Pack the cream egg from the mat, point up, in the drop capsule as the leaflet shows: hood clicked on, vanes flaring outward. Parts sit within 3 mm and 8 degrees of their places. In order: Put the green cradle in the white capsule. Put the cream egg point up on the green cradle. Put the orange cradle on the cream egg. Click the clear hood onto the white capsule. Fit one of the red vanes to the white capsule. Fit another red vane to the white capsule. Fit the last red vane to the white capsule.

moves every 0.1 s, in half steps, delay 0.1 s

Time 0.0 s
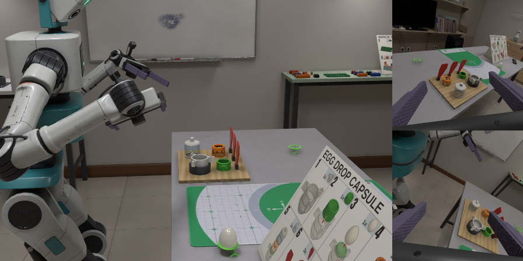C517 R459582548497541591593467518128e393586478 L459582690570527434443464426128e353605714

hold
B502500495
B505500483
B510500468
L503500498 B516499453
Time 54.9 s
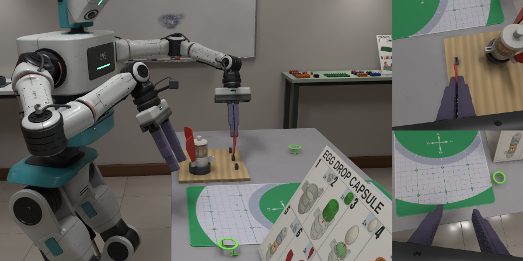C517 R487610525541591491477500403060e419569472 L533621624503591459400500493003e478548703

L481470472499448498500
L474480464498438501500
L473482465498434501500
L474484467497432500500
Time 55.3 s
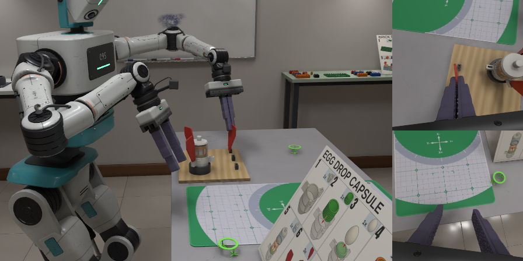C517 R487610525541591491477500403060e419569472 L529614619518591463409501458003e476541705

L475484469497430500500
L474484470497428500500
L472484471499428498500
L471484469499432498500
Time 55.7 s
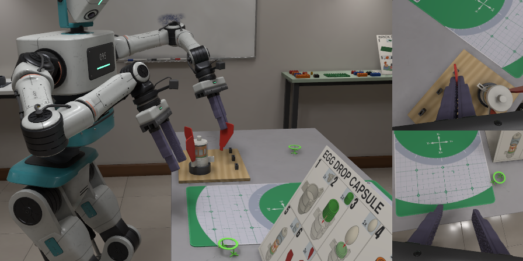C517 R487610525541591491477500403060e419569472 L523610612535590475442500418003e479536699

L469484471500434500500e533474419
L472488474500442500500e527476418
L478496479500452500500e520484428
L486508488500464500500
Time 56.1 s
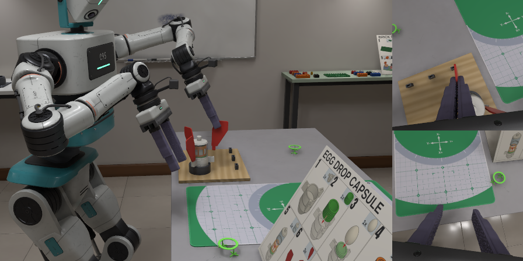C517 R487610525541591490477500403060e419569472 L517607605543590494486500401003e486530683

L493514495500478500500
L497516500499488498500
L500516500
L500512500
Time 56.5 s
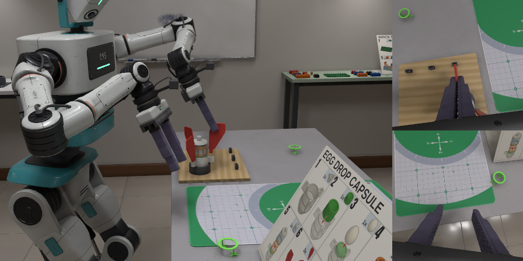C517 R487610525541591491477500403060e419569472 L515609604544590503506500400003e488531675

hold
hold
hold
L498502501
L498506501
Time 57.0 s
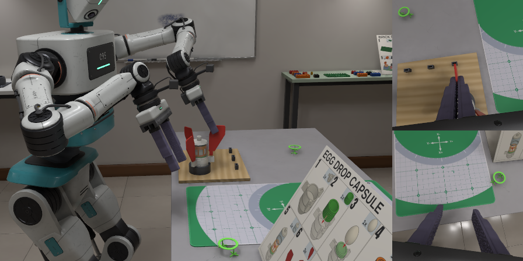C517 R487610525541591491477500403060e419569472 L515611604544590502506500400003e488532675

L500506500
L500506500
L500506500
L500508500
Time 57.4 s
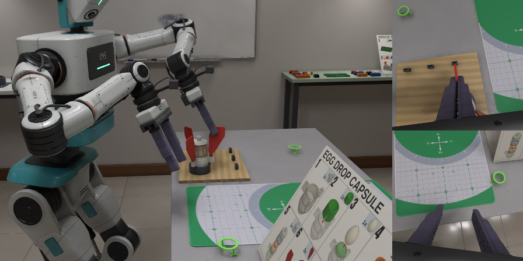C517 R487610525541591491477500403060e419569472 L515612604545590502506500400003e488532675

L500506500
hold
L500500500500500503500
hold
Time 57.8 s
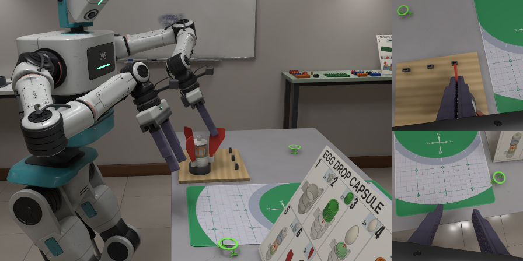C517 R487610525541591491477500403060e419569472 L515613604545589502506500400003e488533674

hold
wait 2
L497500500
hold
hold
